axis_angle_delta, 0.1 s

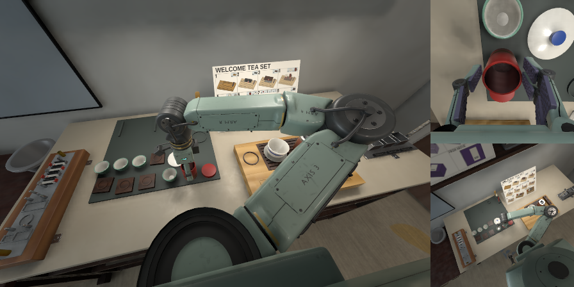R 519 30 61, 0 0 -100, 100 1 0, 68. Base. Head -11 50. Camera 232 -15 530, 63 -12 -77, -19 -98 0

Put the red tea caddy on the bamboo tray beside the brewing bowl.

position: 0.0 0.0 0.0; rotation: 0.14 -0.92 -0.36 0.1; gripper: 4.8
